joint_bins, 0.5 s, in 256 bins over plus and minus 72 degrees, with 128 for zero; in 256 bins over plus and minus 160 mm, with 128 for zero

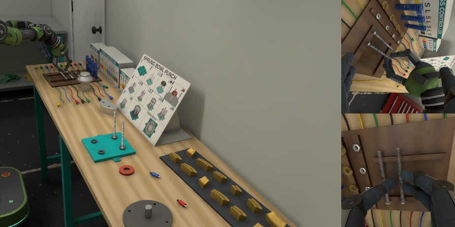R joints -41 13 70 -37 -48 -126, 523 86 68, 14 1 -99, -99 -7 -14, 7, tips 0 -12 144, 12 12 146, -12 13 146. L joints 28 -10 90 95 -78 83, 493 196 166, 50 -62 -61, 43 -43 79, 126, tips 0 75 145, 12 -74 147, -12 -74 147. Torso joints 835. Base. Camera 108 -1867 783, 45 77 -44, 88 -47 9

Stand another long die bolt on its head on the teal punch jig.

127 131 117 123 133 136 28 128 126 129 128 131 129 128 130 129 128 128 128 128 128 128 255 128 128 128 128 128 128 128 128 128 128 128 128 128
